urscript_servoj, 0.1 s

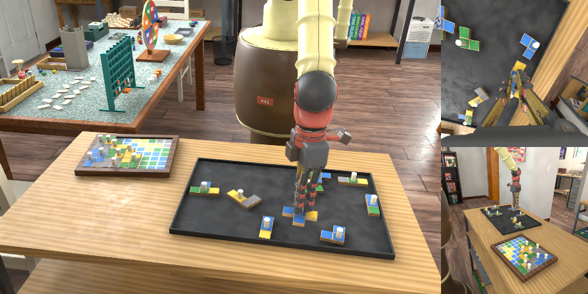R joints -22 51 20 67 0 41 72, 694 269 87, 0 1 -100, 77 64 1, 11. Torso joints 383. Camera 1436 409 668, -78 -37 -51, -43 90 0
servoj([-0.3822, 0.8903, 0.3458, 1.1723, 0.0082, 0.7189, 1.2580])
rq_move(233)
set_torso([0.383])

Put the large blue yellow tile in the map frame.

servoj([-0.3548, 0.8315, 0.3583, 1.2241, 0.0079, 0.7194, 1.2223])
rq_move(254)
